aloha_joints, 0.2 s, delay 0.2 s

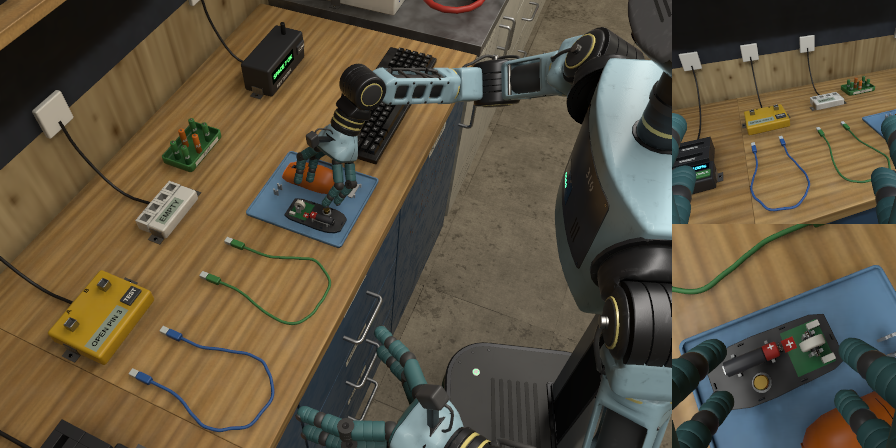R joints 31 40 -29 104 59 -78 73, 540 -168 73, 35 41 -84, 77 -63 1, 66, tips 19 -42 131, 19 41 131, -19 41 132, -19 -41 131. L joints -4 23 53 139 -90 83 -120, 407 334 318, 84 -51 -18, -53 -84 -9, 112, tips 19 66 131, 19 -66 131, -19 -66 131, -19 66 131. Torso joints 682. Base. Camera 361 608 960, 12 -61 -78, -99 -14 -4
[-0.069, 0.393, 0.933, 2.420, -1.579, 1.445, -2.092, 1.00, 0.019, 0.066, 0.131, 0.019, -0.066, 0.131, -0.019, -0.066, 0.131, -0.019, 0.066, 0.131, 0.537, 0.692, -0.506, 1.814, 1.037, -1.363, 1.274, 0.59, 0.019, -0.042, 0.131, 0.019, 0.041, 0.131, -0.019, 0.041, 0.132, -0.019, -0.041, 0.131, 0.682, 0.000, 0.000, 0.000]

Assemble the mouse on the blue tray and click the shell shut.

[-0.069, 0.394, 0.933, 2.420, -1.580, 1.444, -2.091, 1.00, 0.019, 0.066, 0.131, 0.019, -0.066, 0.131, -0.019, -0.066, 0.131, -0.019, 0.066, 0.131, 0.441, 0.709, -0.453, 1.919, 0.796, -1.303, 1.631, 0.62, 0.019, -0.044, 0.131, 0.019, 0.043, 0.131, -0.019, 0.043, 0.131, -0.019, -0.044, 0.131, 0.682, 0.000, 0.000, 0.000]
